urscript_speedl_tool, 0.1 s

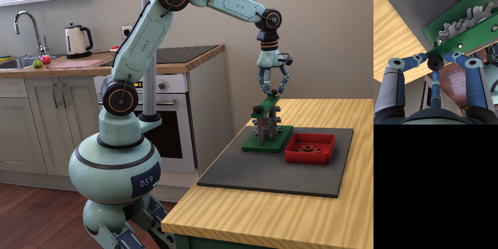R 258 417 1532, 0 100 0, -100 0 -7, 42, tips 0 -29 146, 25 14 146, -25 14 147. Base. Camera 587, -4 31 95, 99 12 0

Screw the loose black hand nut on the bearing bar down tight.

speedl(in_tool([0.000, 0.000, 0.000, 0.00, 0.00, -0.13]), a=5)
rq_move(190)
set_thumb([0.000, 0.041, 0.000])
set_index([-0.037, -0.021, 0.001])
set_middle([0.044, -0.030, 0.001])
set_base([0.000, 0.000, 0.00])
